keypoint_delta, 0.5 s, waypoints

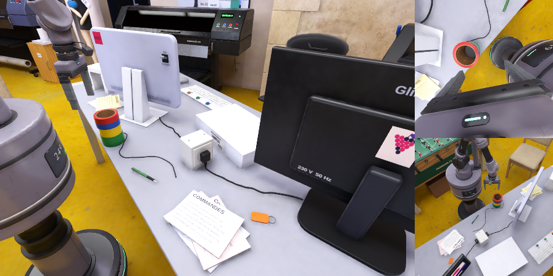R -456 330 731, 0 100 0, 2 0 -100, 110. Camera 564, 0 57 82, 100 0 0

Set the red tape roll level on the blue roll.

done
